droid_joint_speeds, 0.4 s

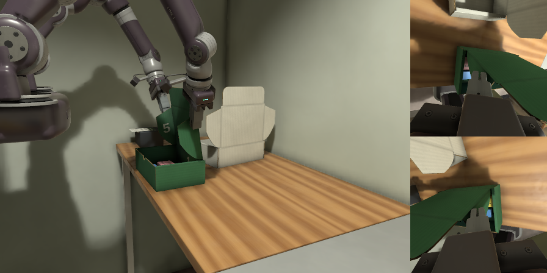R joints 5 31 12 106 50 35 -48, 475 -126 192, 14 43 -89, 3 -90 -43, 2. L joints 4 25 23 99 47 36 -43, 474 118 192, 13 -43 -89, -2 -90 43, 3. Torso joints 752. Base. Camera 124 -873 323, 45 87 -20, 89 -45 1

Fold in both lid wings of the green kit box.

[0.03, -0.26, 0.47, 0.24, 0.81, -0.25, -0.94, 0.93, 0.02, -0.32, 0.49, 0.24, 0.68, -0.29, -0.78, 0.93, -0.001, 0.000, 0.000, 0.000]
